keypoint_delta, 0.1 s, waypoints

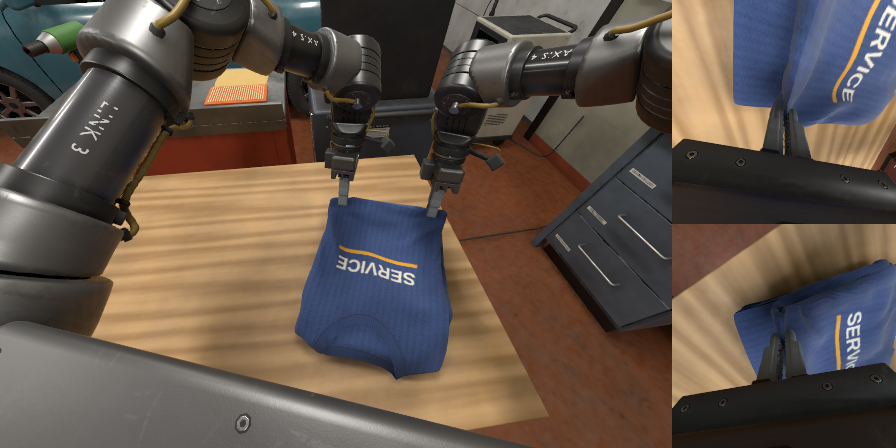R 218 435 386, -5 96 -28, -17 -29 -94, 6. L 17 434 422, -5 96 -28, -17 -29 -94, 5. Base. Head 12 52. Camera 560, 0 78 62, 100 0 0

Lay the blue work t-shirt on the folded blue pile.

R504524524497497485499498494 L504524524499497495497496486 B500500499 E500500
